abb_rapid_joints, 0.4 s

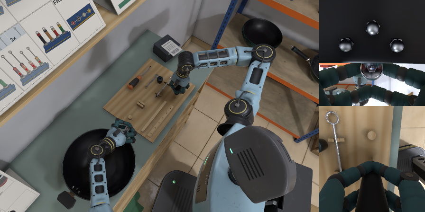R joints 62 103 -71 127 -91 79 38, 329 -414 108, 0 -1 -100, -97 23 0, 0, tips 20 -3 128, 19 5 129, -19 3 128, -19 -3 128. L joints 74 17 -96 70 -27 47 -1, 465 -136 114, -25 -89 -37, 96 -26 0, 20, tips 19 18 107, 19 -18 108, -19 -5 106, -19 5 106. Torso joints 725. Base. Camera 275 225 1090, 9 -46 -88, -93 -36 9
T_ROB_R: MoveAbsJ [61.7,103.1,-71.4,126.6,-90.9,79.2,38.2], vmax, fine, tool0;
T_ROB_R: g_MoveTo 0.0;
T_ROB_R: Set_thumb [20.1,-3.4,128.1];
T_ROB_R: Set_index [18.6,5.5,128.8];
T_ROB_R: Set_middle [-18.6,3.2,127.9];
T_ROB_R: Set_ring [-18.6,-3.4,128.0];
T_ROB_L: MoveAbsJ [73.5,16.6,-96.1,69.6,-27.2,47.4,-1.2], vmax, fine, tool0;
T_ROB_L: g_MoveTo 20.0;
T_ROB_L: Set_thumb [18.6,17.9,107.4];
T_ROB_L: Set_index [18.6,-18.4,108.0];
T_ROB_L: Set_middle [-18.6,-4.7,106.4];
T_ROB_L: Set_ring [-18.6,4.6,106.1];
Set_torso [724.5];
Set_base [0.0,0.0,0.0];

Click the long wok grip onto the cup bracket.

T_ROB_R: MoveAbsJ [61.9,102.9,-71.1,126.4,-90.6,79.7,38.1], vmax, fine, tool0;
T_ROB_R: Set_thumb [18.1,19.5,113.1];
T_ROB_R: Set_index [18.6,-29.5,99.7];
T_ROB_R: Set_middle [-18.6,-28.5,101.0];
T_ROB_R: Set_ring [-18.6,29.6,101.0];
T_ROB_L: MoveAbsJ [73.7,16.7,-96.2,69.8,-27.2,47.3,-1.0], vmax, fine, tool0;
T_ROB_L: g_MoveTo 5.1;
T_ROB_L: Set_thumb [18.6,3.8,96.8];
T_ROB_L: Set_index [18.6,2.1,90.5];
T_ROB_L: Set_middle [-18.6,11.5,89.7];
T_ROB_L: Set_ring [-18.6,-11.3,91.2];
